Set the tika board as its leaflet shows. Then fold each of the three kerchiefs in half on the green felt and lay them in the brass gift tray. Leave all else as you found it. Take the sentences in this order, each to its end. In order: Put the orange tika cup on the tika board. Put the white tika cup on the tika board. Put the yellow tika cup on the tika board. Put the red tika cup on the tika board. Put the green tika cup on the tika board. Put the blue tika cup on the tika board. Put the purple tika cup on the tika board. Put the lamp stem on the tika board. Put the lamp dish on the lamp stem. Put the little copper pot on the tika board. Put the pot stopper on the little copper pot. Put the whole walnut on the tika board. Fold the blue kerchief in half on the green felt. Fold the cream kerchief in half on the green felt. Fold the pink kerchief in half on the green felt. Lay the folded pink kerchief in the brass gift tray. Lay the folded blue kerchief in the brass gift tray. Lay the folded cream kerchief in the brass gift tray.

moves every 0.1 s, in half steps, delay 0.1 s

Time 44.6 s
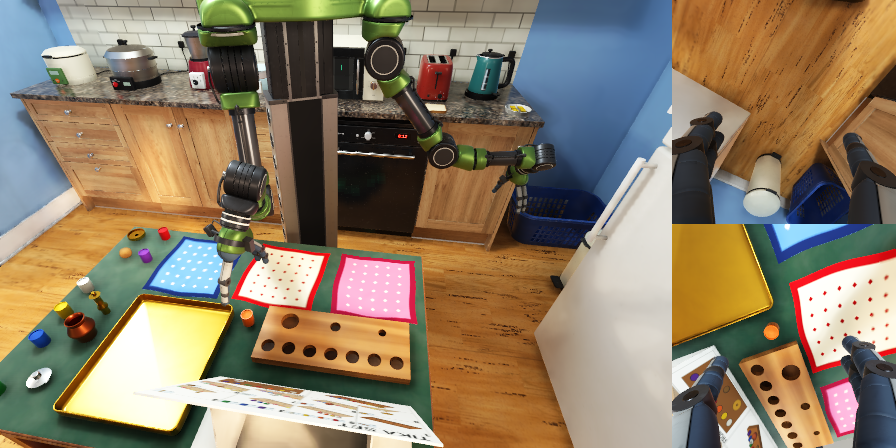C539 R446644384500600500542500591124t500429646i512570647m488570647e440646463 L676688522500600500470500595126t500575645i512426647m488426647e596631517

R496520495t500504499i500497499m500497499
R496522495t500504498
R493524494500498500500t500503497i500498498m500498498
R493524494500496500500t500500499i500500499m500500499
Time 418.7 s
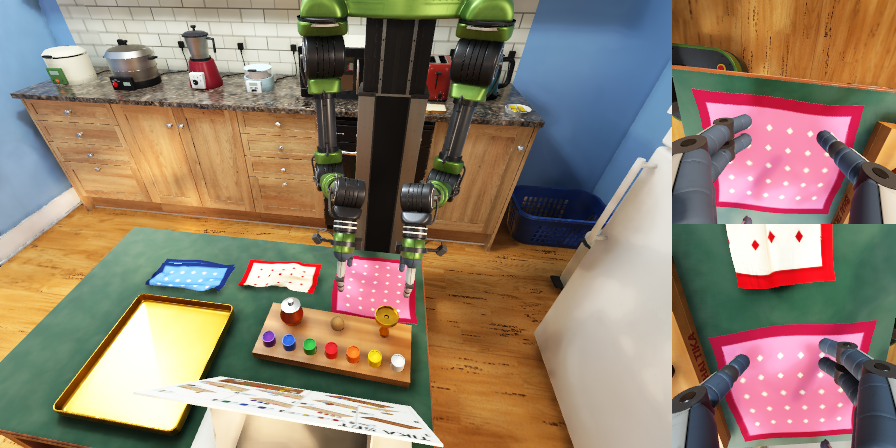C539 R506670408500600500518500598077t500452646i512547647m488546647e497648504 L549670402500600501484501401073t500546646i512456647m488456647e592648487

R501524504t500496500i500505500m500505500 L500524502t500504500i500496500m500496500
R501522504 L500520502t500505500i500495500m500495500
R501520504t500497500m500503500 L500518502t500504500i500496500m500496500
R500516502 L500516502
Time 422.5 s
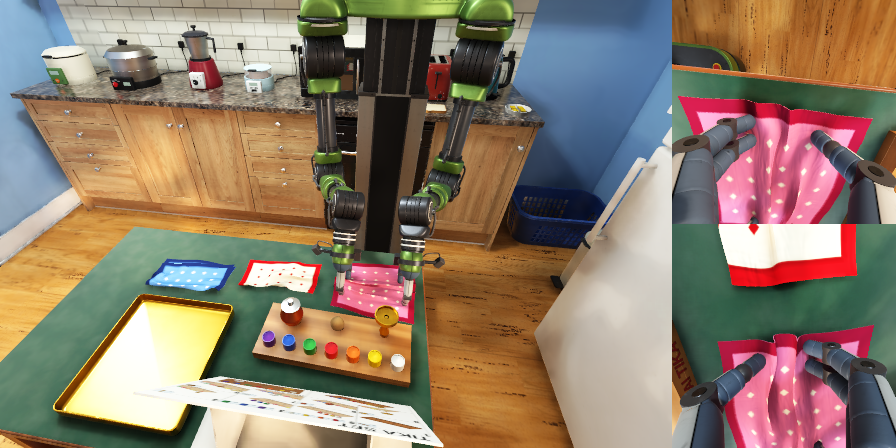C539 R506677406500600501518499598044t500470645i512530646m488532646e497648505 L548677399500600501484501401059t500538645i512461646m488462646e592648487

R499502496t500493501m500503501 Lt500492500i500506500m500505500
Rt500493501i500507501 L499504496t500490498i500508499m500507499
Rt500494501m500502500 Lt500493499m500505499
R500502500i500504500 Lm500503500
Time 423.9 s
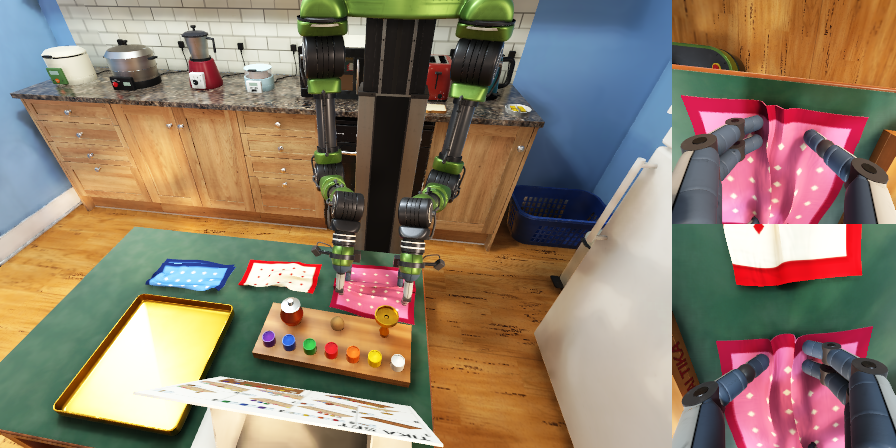C539 R506678405500600501518499598028t500479642i512525644m488523644e497648504 L548677397500600501484501401044t500530645i512469647m488469646e592647486

R499498496t500506499i500492499m500492499 L502502500t500485496i500512497m500511498
Rt500499503i500498501m500498501 Lt500476492i500518495m500518495
R502498498t500494504i500502502m500502502 Lt500477491i500518494m500518494
R502498498t500491505i500505503m500506503 L500498500t500486495i500513497m500513497
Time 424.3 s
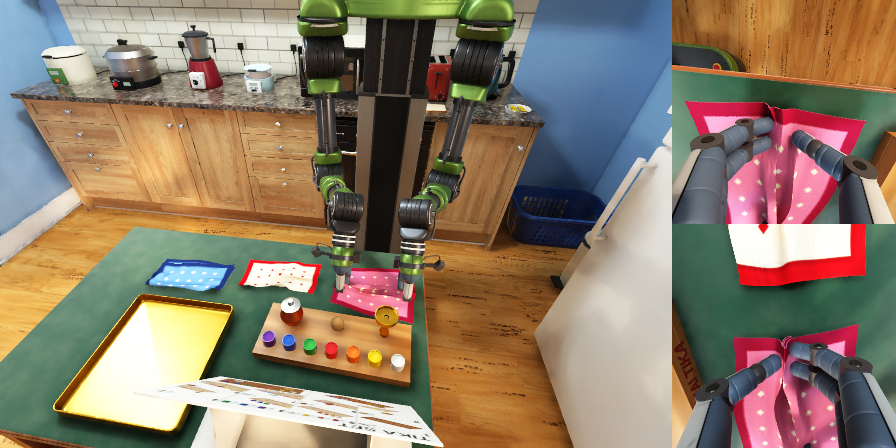C539 R505678405500600501518499598008t500489641i512515643m488513643e497648503 L548678397500600502484502401012t500512640i512483643m488483643e592647485

R500498498t500489504i500507503m500508503 L500498498t500514507i500492504m500493504
R499498496t500495503i500505502m500504502 Lt500515508i500490505m500490505
Rt500498501i500501501m500502501 Lt500509505i500494503m500494503
R499500496t500503501i500497501m500498501 L500498500t500501502i500501501m500500501
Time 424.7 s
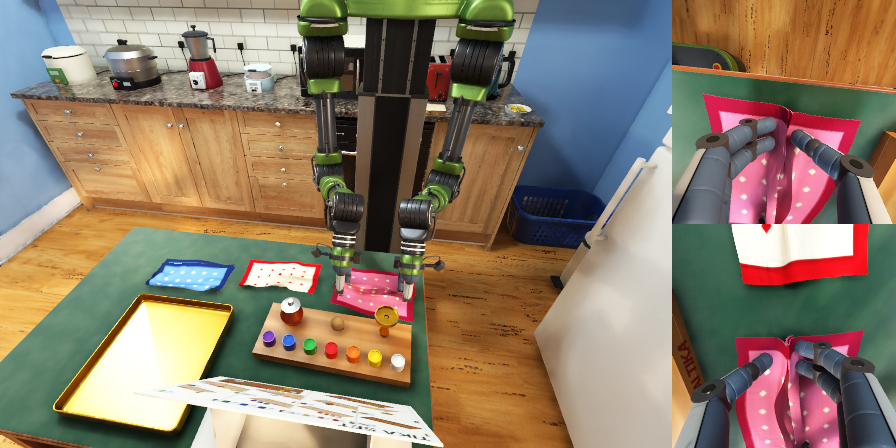C539 R505677404500600501518499598024t500479645i512521646m488520646e497648502 L548678397500600502484502401018t500517644i512482645m488482645e592647485

Rt500502500i500498500m500498500 L500500500t500496499i500503499m500504499
R500500498t500508497i500493498m500492498 L500500498t500488495i500510497m500510497
R499502496t500516493i500487495m500484495 Lt500479489i500517493m500517493
R499500496t500504501i500496501m500495500 Lt500480489i500517493m500517493
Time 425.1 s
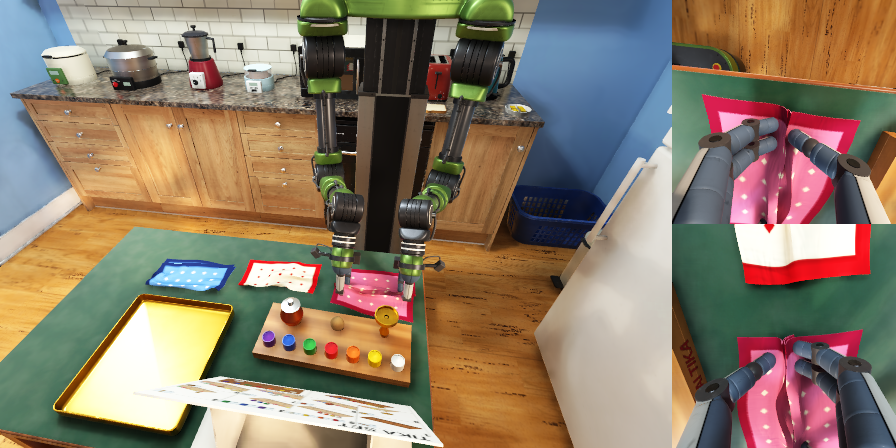C539 R505677403500600501518499598015t500485644i512516646m488516646e497647502 L548678397500600502484502401005t500510642i512488644m488488644e591647485

R499498496t500499503i500499502m500498502 L500498498t500486493i500513495m500513495
Rt500495503i500503502m500504502
Rt500507497i500494498m500493498
R500500500t500518491i500485494m500484493 Lt500486493i500513495m500512495
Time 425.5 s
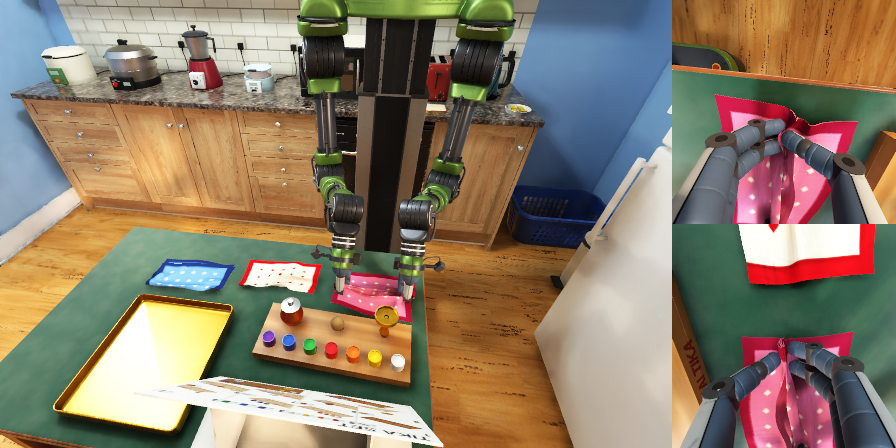C539 R505677403500600501518499598007t500488645i512513646m488512646e497647501 L548678396500600502484502401000t500505640i512492643m488493643e591647484

Rt500524487i500480491m500479491
Rt500520488 Lm500513495
Lt500485492i500514494
Rm500482491
Lm500513494
Lt500484492m500514494
hold
Li500514493
Lt500484491i500515493
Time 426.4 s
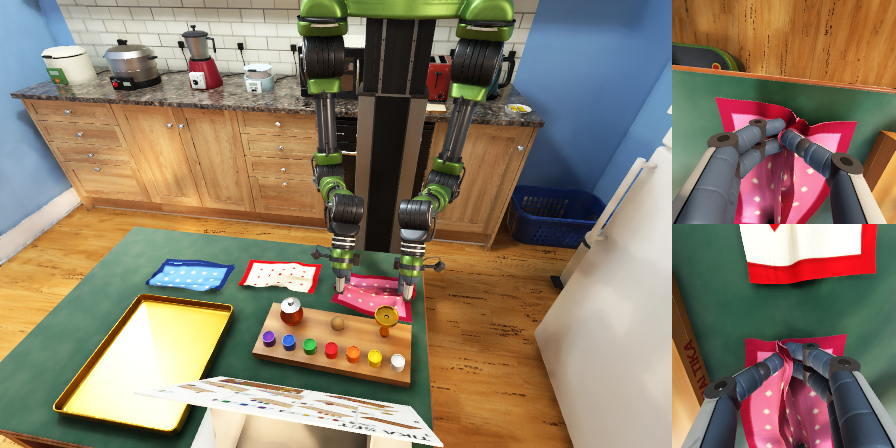C539 R505677402500600501518499598000t500492643i512508645m488509645e497647501 L548678396500600502484502401000t500505641i512493644m488493644e591647484

Lm500515493
hold
Rt500518490i500486493m500484492
R500498502t500508497i500494498m500493497 Lt500483491
Rt500495501i500504501m500504500
Rt500491503i500508502m500507501
Rt500490503i500508502m500508502 Li500516493
Rt500493502m500506501
Rm500502501
Rm500501500 Li500516492
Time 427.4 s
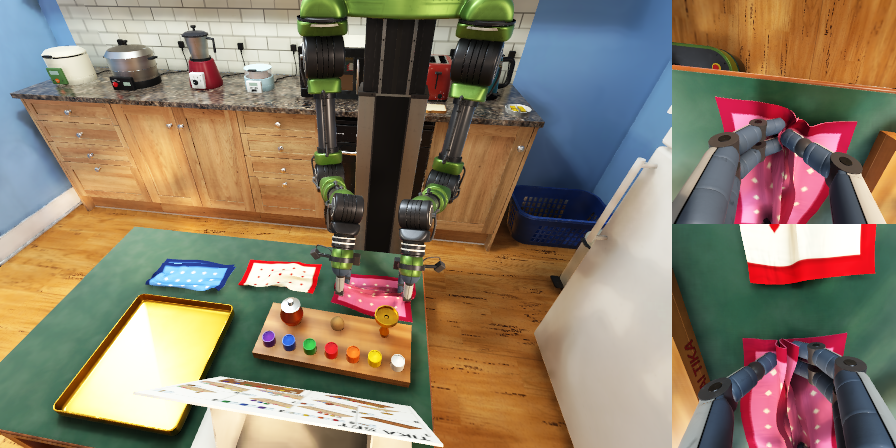C539 R505677402500600501518499598014t500484645i512515646m488515647e497647501 L548678396500600502484502401000t500505641i512493645m488493644e591647484

Rt500495500i500505500m500503500 Lm500516492
R500498502m500504500
Rt500495500i500505500m500503500
hold
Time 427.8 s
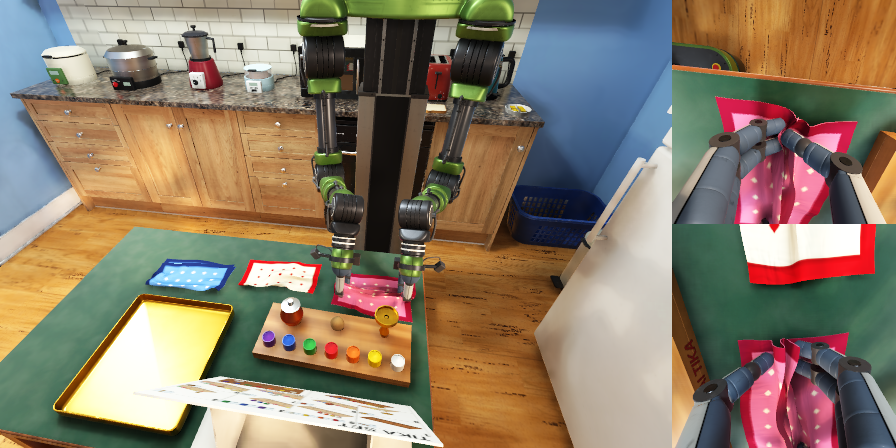C539 R505677402500600501518499598022t500479645i512519646m488518647e497647501 L548678396500600502484502401000t500505641i512493645m488493644e591647484

Rt500498500i500503500m500503500
R501498504i500501500
Rt500497500i500503500m500505500
hold
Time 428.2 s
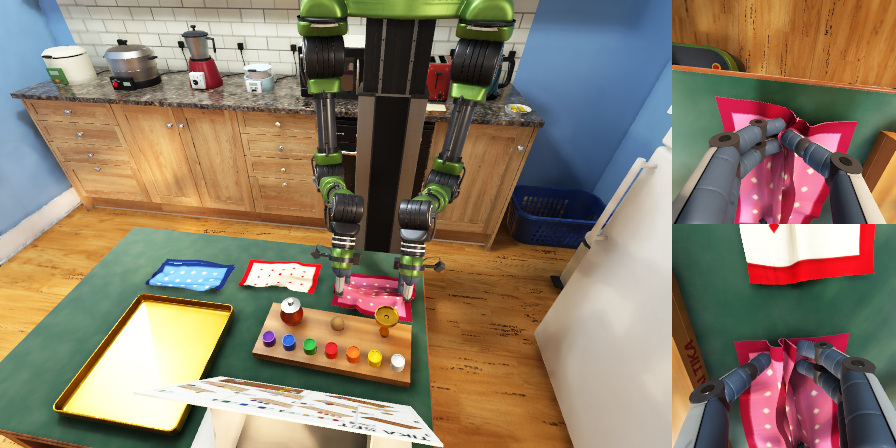C539 R505677403500600501518499598027t500477646i512522647m488520647e497647501 L548678396500600502484502401000t500505641i512493645m488493644e591647484

R501500504t500496500i500505500m500505500
R501500506t500497500
hold
hold
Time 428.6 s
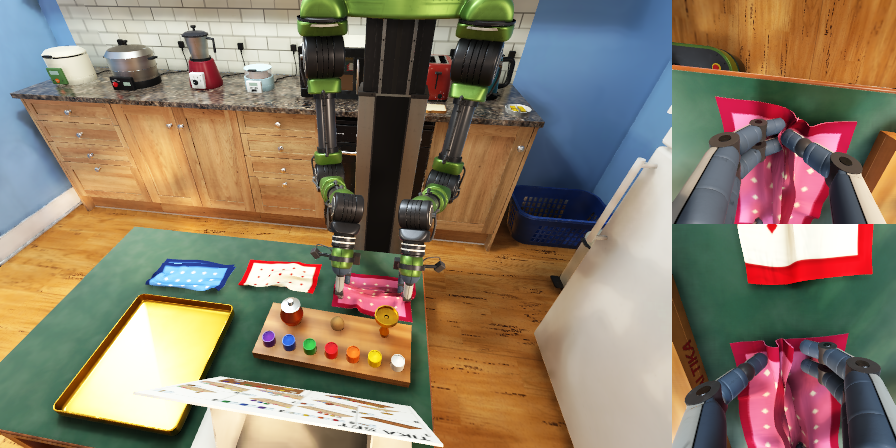C539 R505677403500600501518499598036t500473646i512526647m488526647e497647501 L548678396500600502484502401000t500505641i512493645m488493644e591647484

Rt500497500i500503500m500503500
R501498504i500503500m500503500
Rt500495500i500505500m500505500
R501498506m500504500
